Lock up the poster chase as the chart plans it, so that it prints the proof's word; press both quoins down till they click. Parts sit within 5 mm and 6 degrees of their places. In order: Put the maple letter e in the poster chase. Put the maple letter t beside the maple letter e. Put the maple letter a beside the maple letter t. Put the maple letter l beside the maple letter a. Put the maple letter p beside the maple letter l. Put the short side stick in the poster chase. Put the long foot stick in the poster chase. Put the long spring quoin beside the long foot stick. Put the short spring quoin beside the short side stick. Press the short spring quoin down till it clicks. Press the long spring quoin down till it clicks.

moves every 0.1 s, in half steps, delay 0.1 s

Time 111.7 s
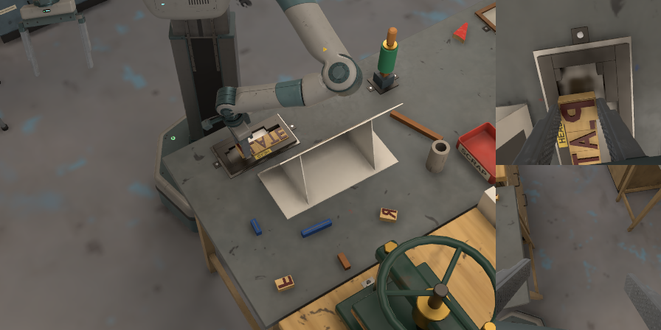C558 R372826530508585447401500485128e303754621 L482949549511599506451500587049e555856545

L501528502
L501522502
L504514501
L508506500
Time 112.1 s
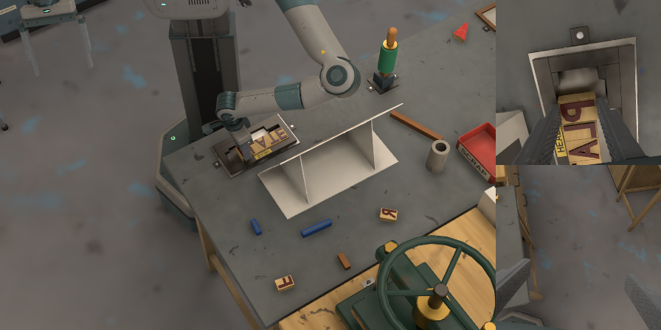C558 R371826530508585447401500485128e303754621 L481954549511599506451500587049e554859545

L508502500
L506500500
hold
hold
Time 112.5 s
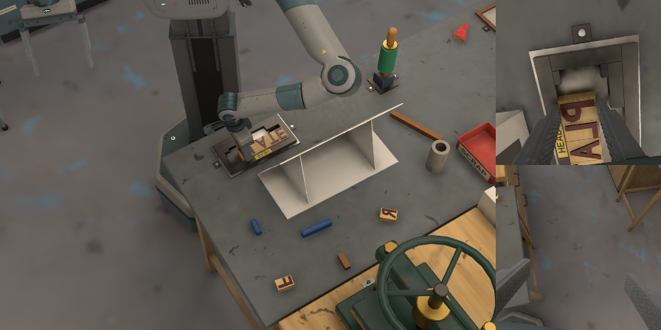C558 R372826531508585447401500485128e303754621 L482955549511599506451500587049e555859546

L502500501500500500510
L502500501500500500508
hold
hold
L501498502
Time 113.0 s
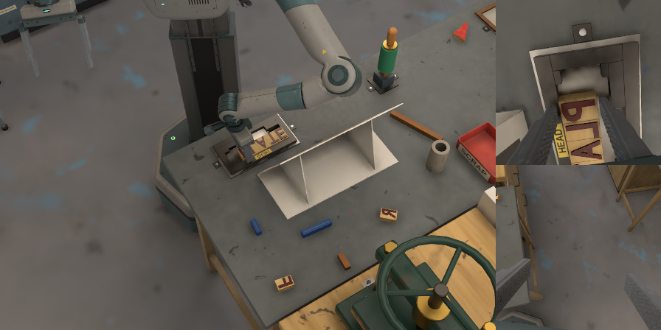C558 R372826530508585447401500485128e303754621 L483955549511599507451500587057e555859546

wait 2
L501488502
L500474500
L500452494e503466489
L500432484
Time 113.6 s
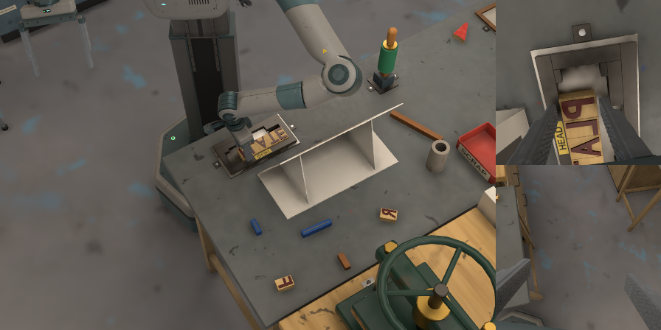C558 R372826530508585447401500485128e303754621 L483953549511599507451500587057e555858546

L497416451499494502500
L497406418499488502484
L496402389497476505500
L495404377495468505500
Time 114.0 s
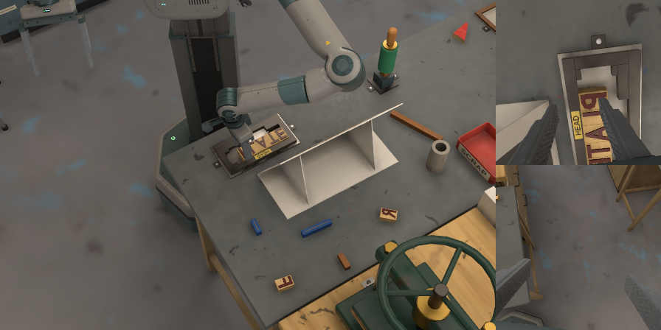C558 R371826531508585447401500485128e303754621 L482938539509599506447500585041e556849543

L493408370494460508500
L492412368492456508500
L492412366492454508500
L493414363489454507500
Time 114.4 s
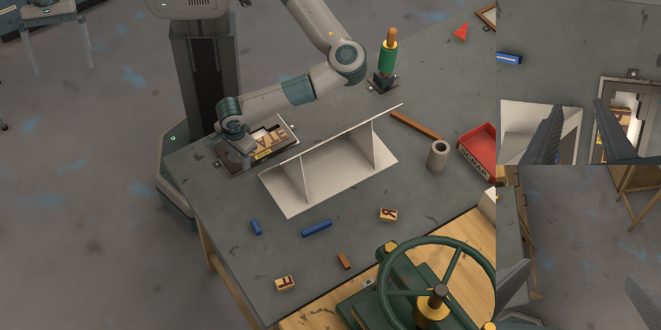C558 R372826530508585447401500485128e303754621 L481923516504600504428500570041e557839541

L497416362489454507500e472456480
L505422362489454505500e468458480
L523434360487454505500
L546452360486454504500
